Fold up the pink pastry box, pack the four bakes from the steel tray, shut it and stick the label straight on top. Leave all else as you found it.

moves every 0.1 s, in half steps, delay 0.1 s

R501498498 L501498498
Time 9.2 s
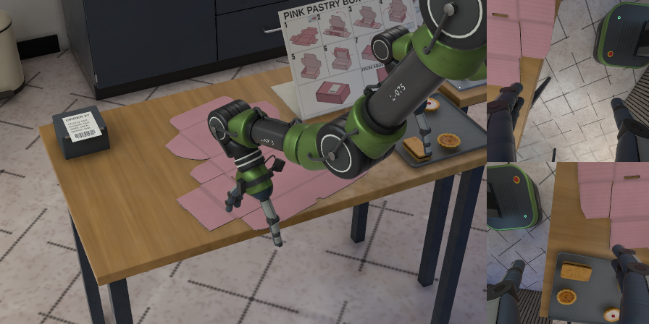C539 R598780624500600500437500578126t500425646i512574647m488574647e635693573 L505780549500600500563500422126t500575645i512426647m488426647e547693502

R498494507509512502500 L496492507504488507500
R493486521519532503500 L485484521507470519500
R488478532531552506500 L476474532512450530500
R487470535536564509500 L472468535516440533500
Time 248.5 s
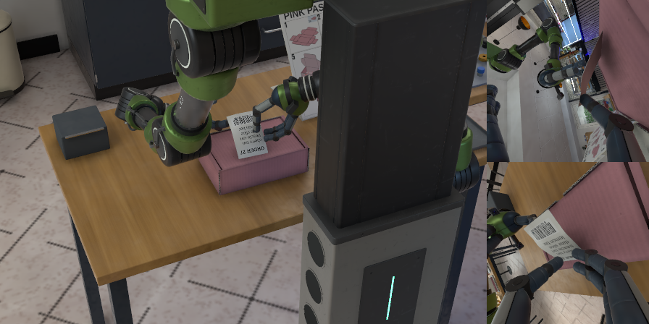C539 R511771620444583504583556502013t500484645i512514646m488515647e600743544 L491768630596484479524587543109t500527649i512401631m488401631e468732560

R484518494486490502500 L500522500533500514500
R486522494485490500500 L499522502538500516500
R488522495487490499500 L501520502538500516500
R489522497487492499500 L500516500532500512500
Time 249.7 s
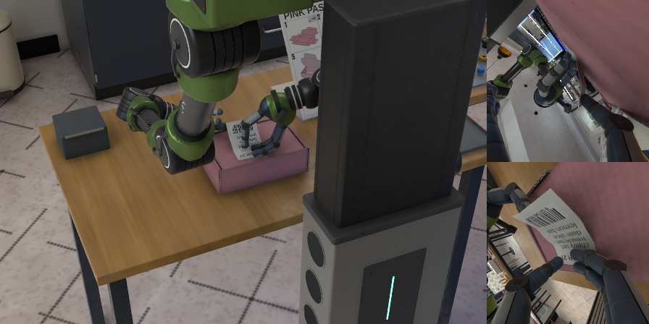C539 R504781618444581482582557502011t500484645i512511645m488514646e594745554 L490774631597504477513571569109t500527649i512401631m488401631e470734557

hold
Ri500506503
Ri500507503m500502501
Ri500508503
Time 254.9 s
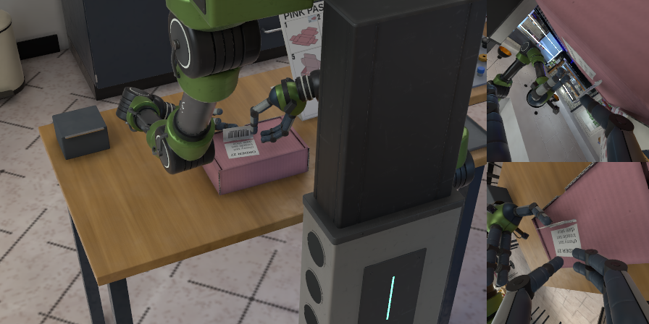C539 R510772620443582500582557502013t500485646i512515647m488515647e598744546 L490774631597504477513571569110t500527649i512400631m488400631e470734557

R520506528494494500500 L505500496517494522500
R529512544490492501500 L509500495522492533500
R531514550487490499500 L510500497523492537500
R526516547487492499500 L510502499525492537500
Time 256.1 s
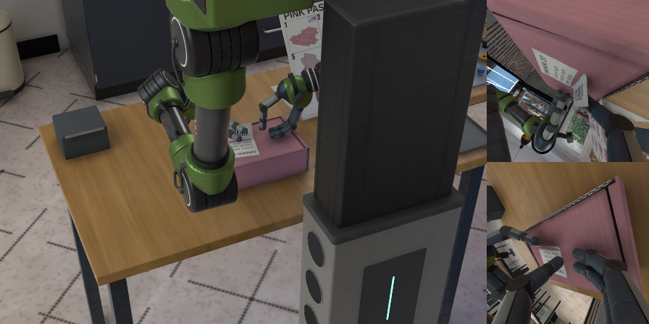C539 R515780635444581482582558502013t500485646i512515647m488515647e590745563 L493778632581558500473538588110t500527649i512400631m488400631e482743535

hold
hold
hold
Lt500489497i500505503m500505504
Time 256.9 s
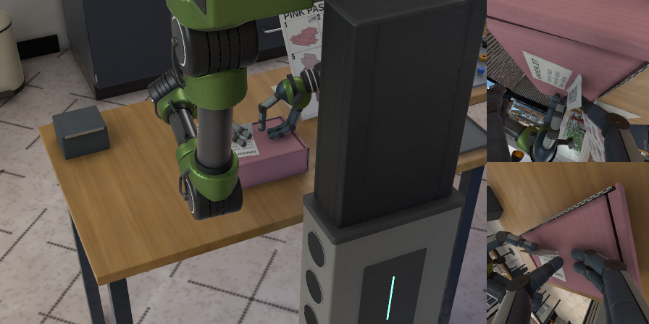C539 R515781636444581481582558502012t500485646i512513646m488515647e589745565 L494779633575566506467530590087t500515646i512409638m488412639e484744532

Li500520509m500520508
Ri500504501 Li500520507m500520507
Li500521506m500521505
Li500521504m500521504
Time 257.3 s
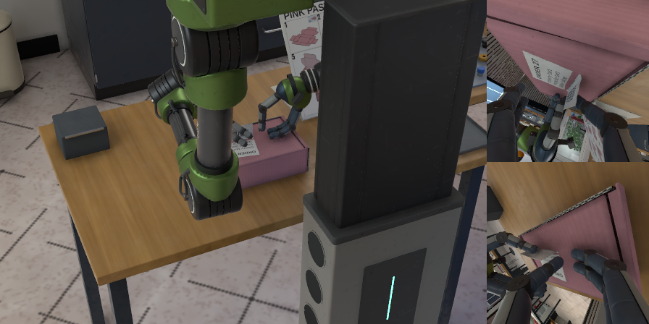C539 R515781636444580481582558502012t500485646i512513646m488515647e589745565 L494779633575566506467530590062t500513646i512432649m488434649e484744532

Ri500504501 Li500521503m500521502
Ri500505502 Li500521501m500521501
Li500521500m500521500
Li500521499m500521498
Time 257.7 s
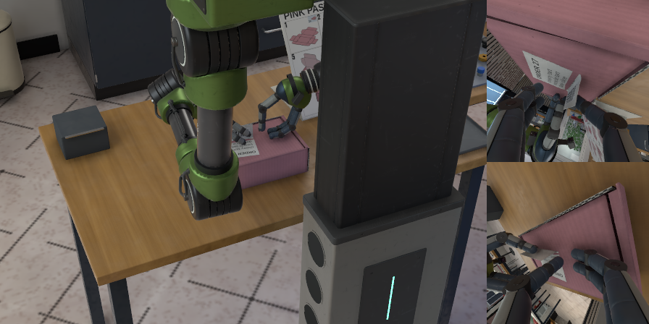C539 R515781636444580481582558502012t500485646i512513646m488515647e589745565 L494779633575566506467530590037t500513645i512457654m488459653e484744532

Li500497498m500497498
Ri500505502 Li500511497m500513497
Li500520495m500520495
Ri500506502 Li500520496m500520495
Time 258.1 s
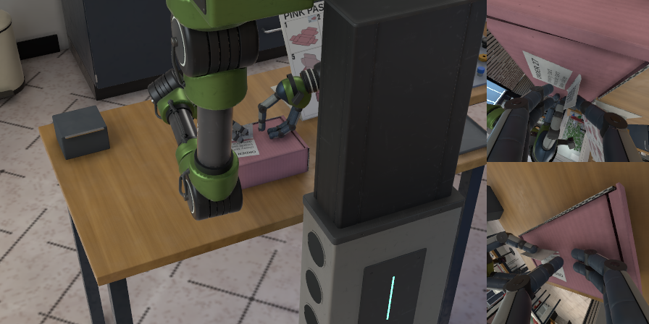C539 R515781636444580481582558502012t500485646i512514646m488515647e589745565 L494779633575566506467530590025t500513645i512469652m488471652e484744532

Li500519494m500518494
Li500513494m500511494
Li500510494m500509494
Li500508495m500509494
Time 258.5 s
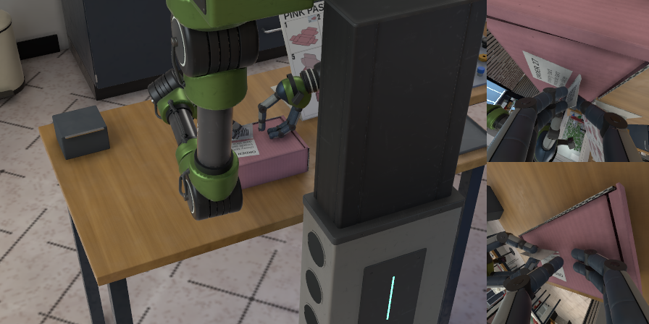C539 R515781636444580481582558502012t500485646i512514646m488515647e589745565 L494779633575566506467530590002t500513646i512494646m488494646e484744532

Lt500498500i500506495m500511493
Ri500507502 Lt500496499i500505495m500513492
Lt500494499i500505495m500515491
Lt500492497i500505494m500514490
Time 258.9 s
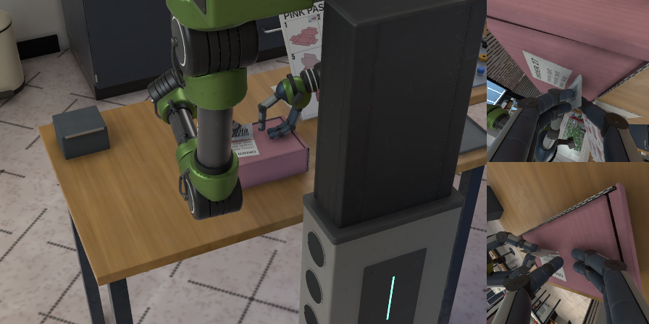C539 R515781636444580481582558502012t500485646i512514646m488515647e589745565 L494779633575566506467529590000t500515646i512501640m488500641e484744532

Lt500489496i500506494m500514490
Ri500507502 Lt500486494i500506494m500512491
Lt500483492i500506496m500510491
L501496496
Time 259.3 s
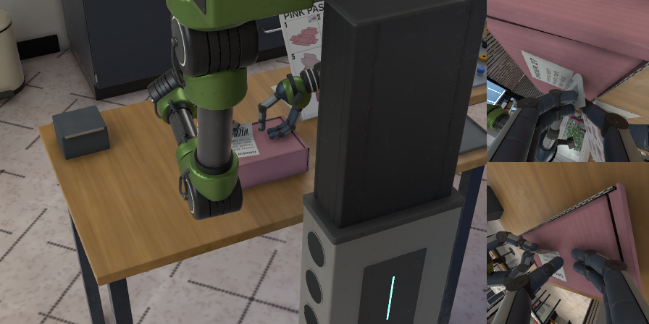C539 R515781636444580481582558502012t500485646i512514646m488515647e589745565 L494779633575566506467529590000t500515647i512504636m488504638e484744532

Ri500508502 L501494496t500496499i500500503m500500499
L501490496t500494498m500500499
L501488496t500492498i500501503
L501486496t500490497i500501503m500503498
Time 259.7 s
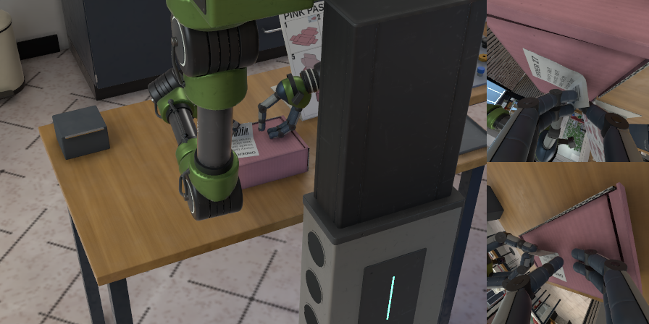C539 R515781636444580481582558502012t500485646i512514646m488515647e589745565 L494779633575566506467529590000t500515646i512504638m488502638e484744531

L501486496t500488496i500501501m500505497
L503486495t500487495i500501499m500508496
L502486493
L502486493
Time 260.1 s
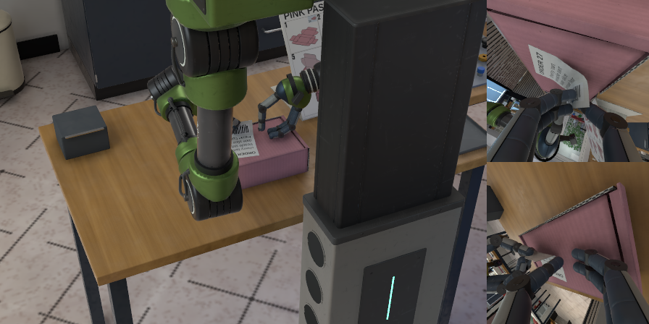C539 R515781636444580481582558502012t500485646i512514646m488515647e589745565 L494776632575566506467529590000t500514646i512503640m488501638e484744531

L502488493
Lt500499499i500504496m500503499
Lt500498498i500505494m500505498
Lt500497497i500506494m500507497
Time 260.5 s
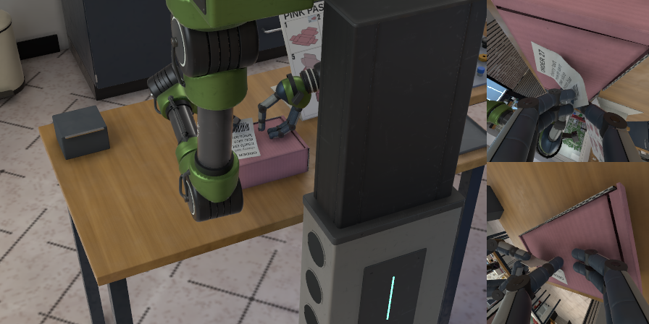C539 R515781636444580481582558502012t500485646i512514646m488515647e589745565 L494774631575566506467530590000t500513646i512502639m488502638e484744531

Ri500508503 Lt500495497i500507494m500507497
Lt500492496m500507496
R501500498 L501496498t500488496i500507497
R505492496 L501488496
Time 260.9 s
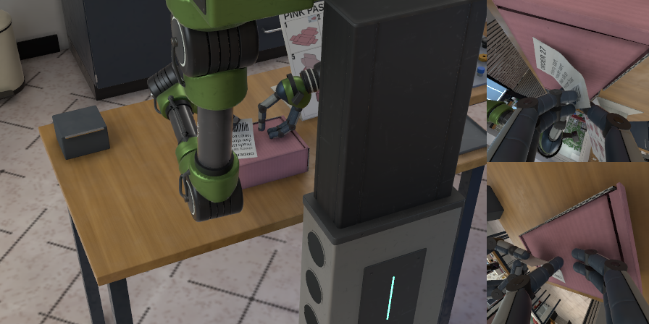C539 R515781636444580481582558502012t500485646i512514647m488515647e589745565 L494774631575566506467530590000t500516646i512504636m488505638e484744531

R509482493 L502480493500498500500
R512474490 L504476491500496500500t500495500i500499502m500499500
R511470489i500503500 L505476488500492500500t500492499
R510474483502500499500i500496498 L507484488500488500500t500489498i500498503m500498499
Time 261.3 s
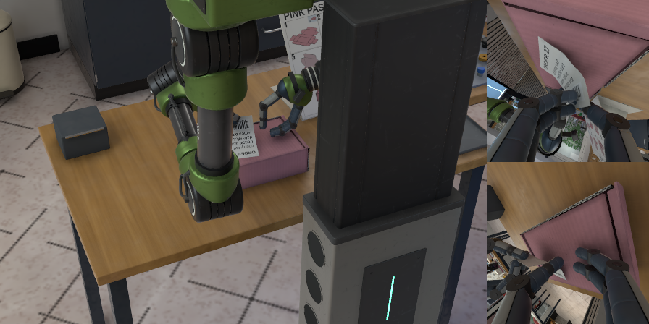C539 R516779635444580481582558502016t500485646i512521649m488515647e589745564 L494772631575566506466530589000t500516646i512504637m488504638e485744530

R506478478504502499500i500494498 L509490489500482500500t500487496m500500498
R502482468508504500500i500494498 L512496492500476500500t500487495i500501500m500502497
R499484461511506501500 L513496494500470500500t500488494i500505497m500506497
R496486455513508501500 L513498494500472500500
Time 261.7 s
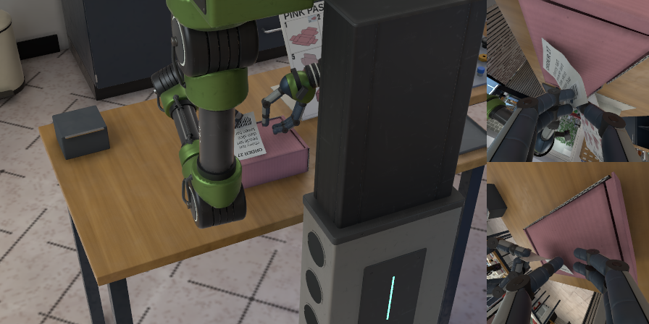C539 R517775632444581483582557502014t500485646i512517647m488515647e591745560 L495770629574566513458530586000t500512647i512500640m488500638e486744525

R495488454513508501500 L512500497502476499500
R494492458511508501500 L506504500
R495494466509506502500 L503512503504492501500t500500499i500504497m500504499
R497496480 L500518506i500507495m500507499
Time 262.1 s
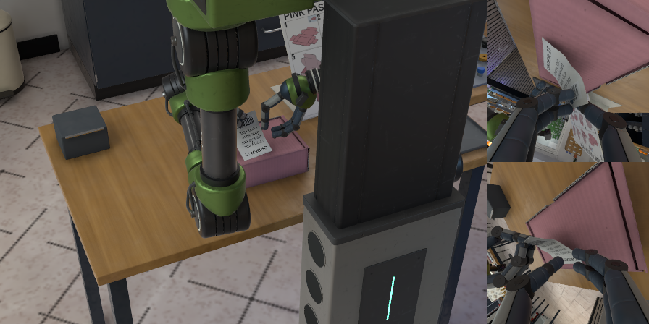C539 R516773625443582492582557503013t500485646i512515647m488515647e595744550 L497770629571566524446529579000t500512646i512501640m488501638e488745520

L498524509505500503500t500500498i500509493m500509498
R501498496 L498526507505500503500t500498498i500510493m500510498
R501498498500502500500 L499522504505500503500t500494497i500509494m500508497
L500520500505500503500t500488496i500507496m500506496
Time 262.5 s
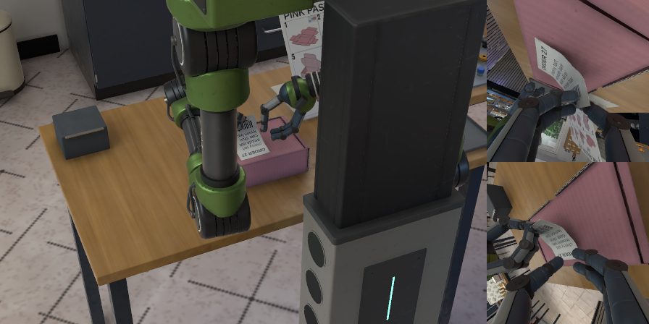C539 R516772623443582494582557503013t500485646i512515647m488515647e596744547 L497774631570566526445527579000t500518646i512506636m488506638e488745519

L500518500504500501500
L500516500504500501500
R499500498 L500512500504500501500
Lt500490499i500495504m500496499
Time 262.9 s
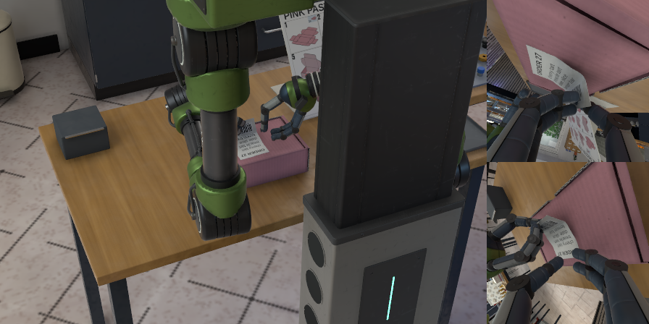C539 R516772623443582495582557502013t500485646i512515647m488515647e596744547 L497777631570566528445524580000t500518646i512507635m488506638e488745518

Lt500486498i500492506m500492500
Lt500482496i500490507m500492500
L501500498t500482494i500493505m500495498
Lt500486493i500499501m500502497
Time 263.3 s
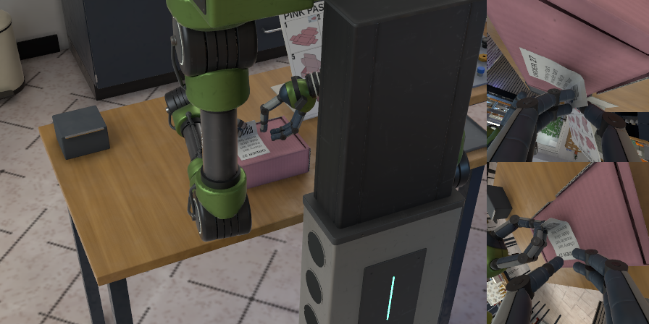C539 R516773623443582495582557502013t500485646i512515647m488515647e596744547 L497778631569566529445523580000t500511647i512500640m488498639e489745518

Lt500491492i500507496m500510496
hold
hold
L501502498501500502500t500503501m500508500
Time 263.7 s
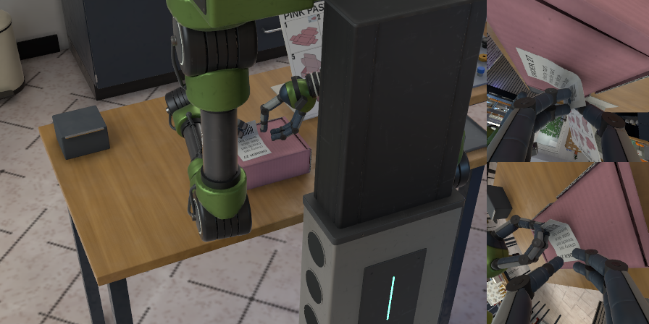C539 R516772623443582495582557502013t500485646i512515647m488515647e596744547 L497778631569566529445523580000t500510644i512497641m488499637e489745518

L501504498499498502500t500504503m500508500
L501506498499498504500t500504503m500508500
L504506499t500502502i500505497m500509498
L504504499499500502500t500497501i500504497
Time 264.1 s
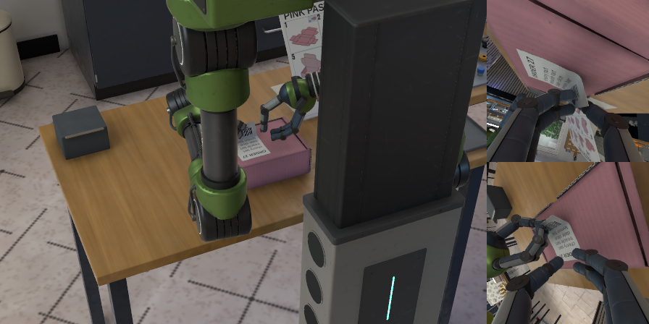C539 R516773623443582495582557502013t500485646i512515647m488515647e596744547 L497779631568567529444523580000t500516647i512502639m488505639e489745517

Lt500493498i500504497m500505497
hold
hold
Lt500504500i500483508m500482508
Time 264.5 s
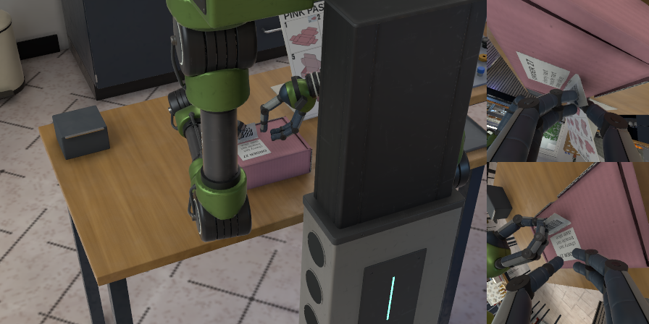C539 R516772623443582495582557502013t500485646i512515647m488515647e596744547 L497779631568568529444523579000t500517648i512504637m488507639e489745517

Lt500506500
Lt500508501i500483508m500482508
Lt500507502i500481506m500481506
Lt500504502i500481505m500481505
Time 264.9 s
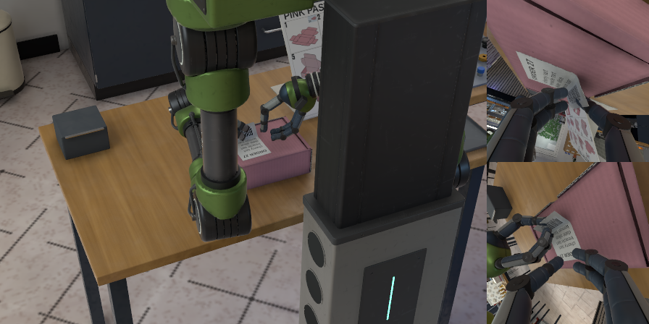C539 R516773623443582495582557502013t500485646i512515647m488515647e596744547 L497779631568568529444523579014t500522648i512490644m488491646e489745517

Lt500499502i500481504m500480504
Lt500493500i500480502m500480502
Lt500488498i500480501m500480501
Lt500486496i500480500m500479500
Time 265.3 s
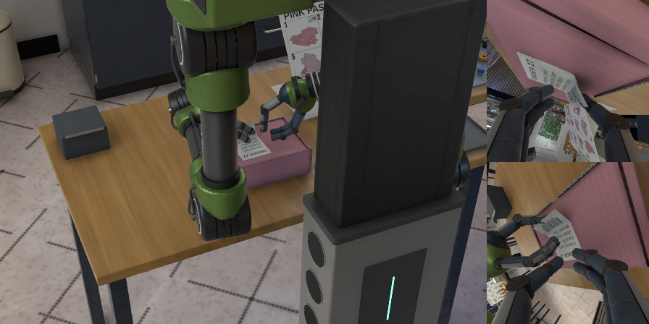C539 R516772623443582495582557502013t500485646i512515647m488515647e596744547 L497779631568568529444523579037t500523650i512468650m488469651e489745517

Lt500488495i500480499m500479499
Lt500495495i500480497m500479497
Lt500505498i500480496m500480496
Lt500515501i500480494m500480494
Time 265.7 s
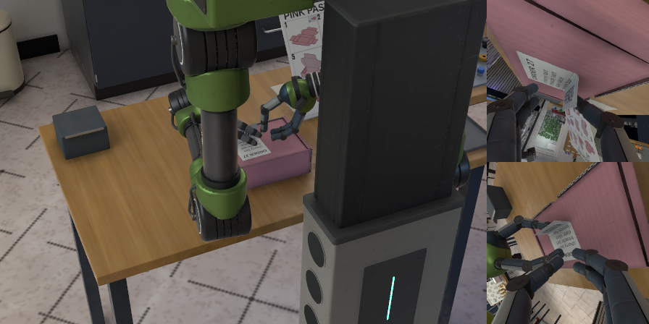C539 R516773623443582495582557502013t500485646i512515647m488515647e596744547 L497779631568568529444523579047t500509645i512444649m488445651e489745517

Lt500523504i500480493m500480493
Rt500499500 L499498498t500523505i500481492m500481492
Lt500512504i500485493m500486494
Lt500498504i500489495m500490496
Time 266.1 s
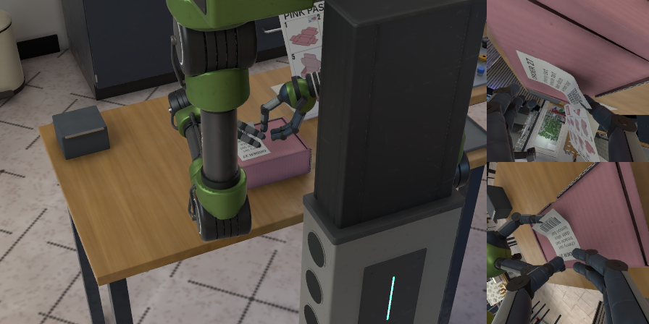C539 R516772623443582495582557502013t500485646i512515647m488515647e596744547 L497779631568568529444523579091t500530648i512421642m488421644e489745517

Lt500489503i500492496m500493497
Lt500489501i500493497m500493496
Lt500492500i500494496m500492494
Li500494496m500491494
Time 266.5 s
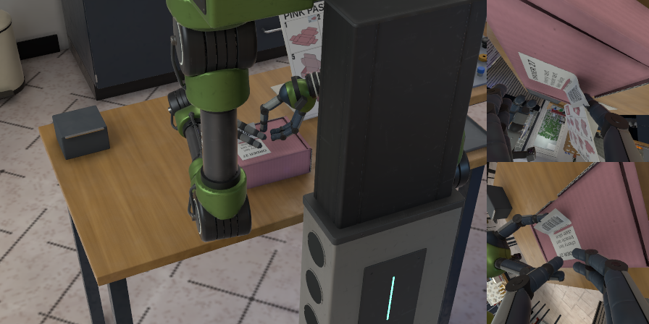C539 R516773623443582495582557502013t500484646i512515647m488515647e596744547 L497779631568568529444523579099t500526652i512408636m488411639e489745517

R494500502498498501500 Li500494496m500493495
R484504511496496499500 Lm500495496
R474508518494492500500
R467512522492492500500 Lm500496496
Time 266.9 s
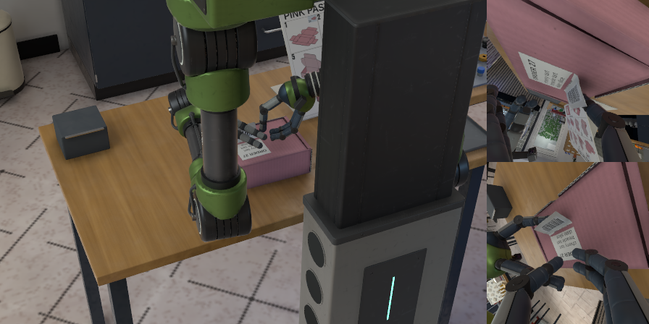C539 R515773623443582494582557502013t500484646i512515647m488515647e596744548 L497779631568568529444523579103t500522652i512401632m488402633e489745517

R464514520490492501500 Lm500494495
R463514515490492501500
R464514504492492500500
R463516496494494500500 Lm500499499
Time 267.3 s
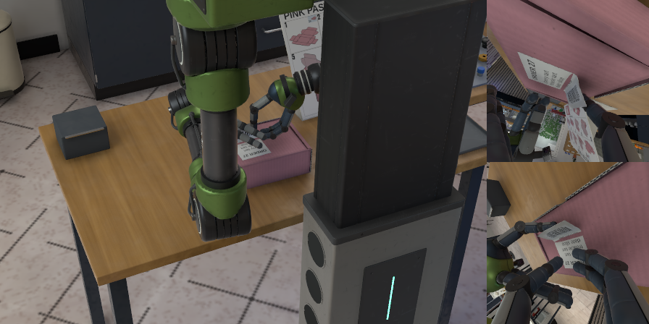C539 R509775627443581486582558503013t500484646i512515647m488515647e592745557 L497779631568568529444523579105t500522652i512400631m488400631e489745517

R466516491494496500500
R470516490
R479516491498498499500 Lm500501501
R486518494
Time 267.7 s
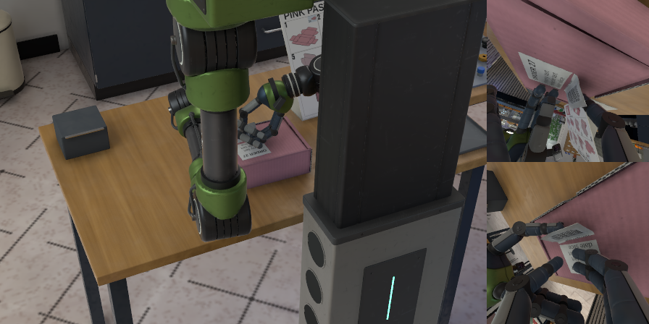C539 R503778626444581481582558503013t500484646i512515647m488515647e590745561 L497779631568568529444523579105t500522652i512400631m488399631e489745517

R493518496
R495518497
R497514497 Lm500500499
hold
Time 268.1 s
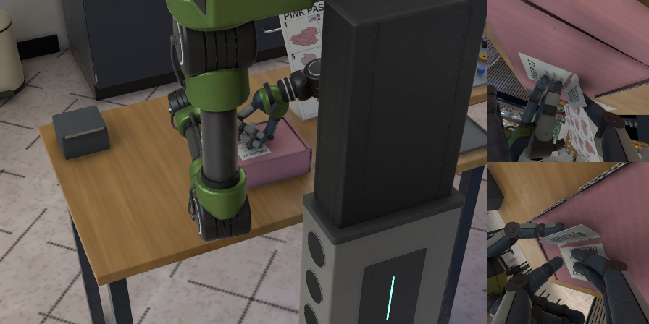C539 R501781625445581481582557504012t500484646i512513646m488515647e589745562 L497779631568568529444523579105t500522652i512400631m488400631e489745517

Ri500504502 Lm500498499
Ri500505503m500502501 Lm500495496
Ri500506503 Lm500496496
Ri500507503 Lm500500499
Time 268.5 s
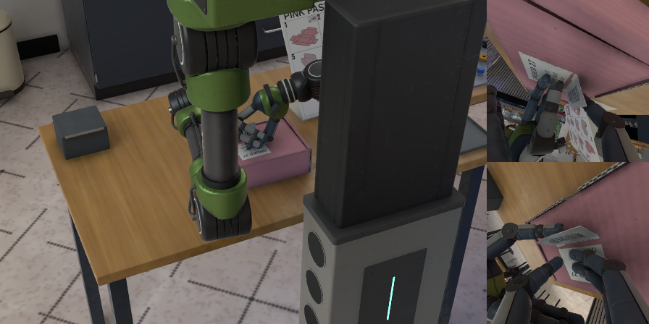C539 R501782625445581481582557504010t500484646i512510645m488513646e589745562 L497779631568568529444523579105t500522652i512400631m488400631e489745517

Ri500508503m500503501 Lm500502501
Ri500509503 Lm500501501
Ri500510504
Ri500511504m500504501
R499508496498500501500i500512504 L498500501
Ri500512504 L494500502
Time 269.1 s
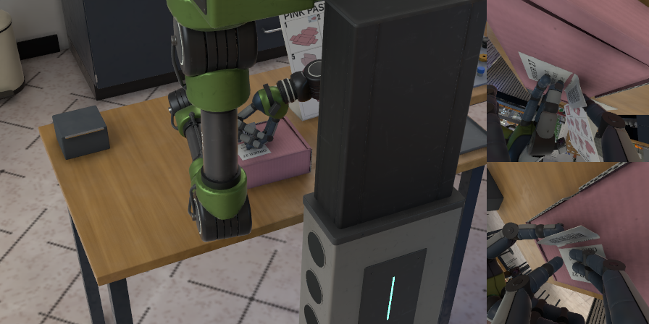C539 R500782625445581481582557504011t500484646i512511645m488514646e589745562 L497779631568568529444523579105t500522652i512400631m488400631e489745517

Ri500513504 L491498507
Rm500504502 L488498508
R499508496i500514505 L486498510
Ri500515505 L484500509
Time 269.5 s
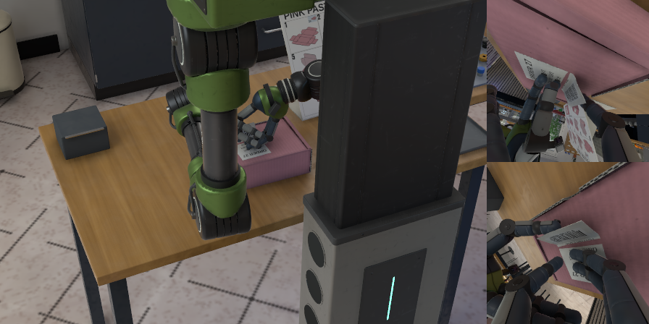C539 R500781625444581481582557503011t500484646i512511645m488514646e589745562 L496779632568568529444523579105t500522652i512400631m488400631e488745519

Ri500515505 L484500509
Ri500516504 L481498507
L474494505
Ri500517504 L464486498
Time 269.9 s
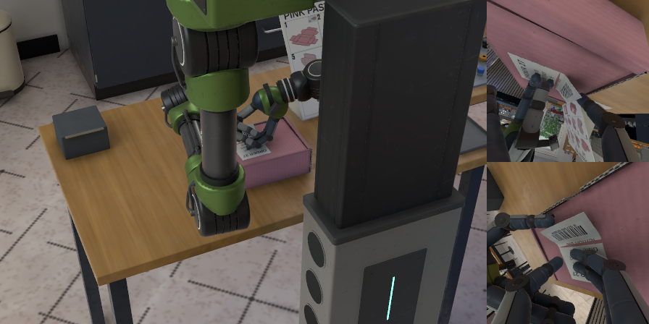C539 R500781625444581481582557504012t500484646i512512646m488515647e589745562 L493779634568568529444523579105t500522652i512400631m488400631e488745521

Rm500503501 L454482490
Ri500517505 L447476482
Ri500518505 L441474473
L434472465
